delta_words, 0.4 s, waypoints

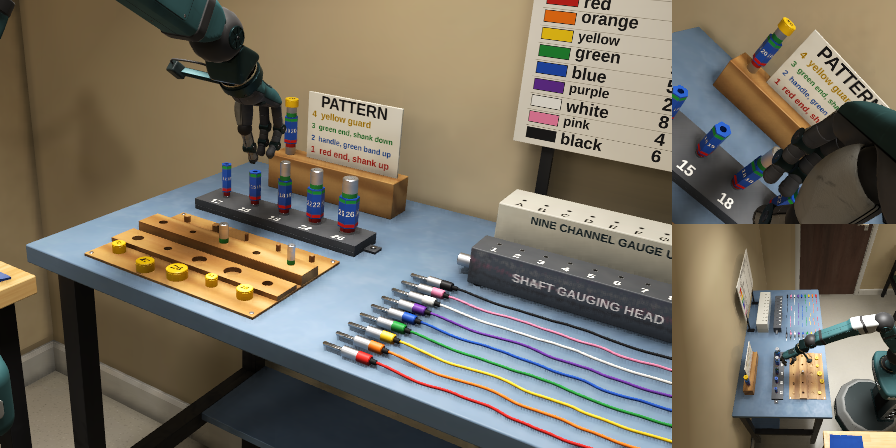R -104 358 1164, 3 100 5, 52 -6 85, 17, tips 15 31 124, 24 63 126, 6 63 125. Base. Camera 505, 2 38 92, 100 -5 0

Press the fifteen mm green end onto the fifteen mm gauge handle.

R left 46 down 64 near 73 ccw 1 tipright 1 close 1t500500500i500501500m500500500 B500500500
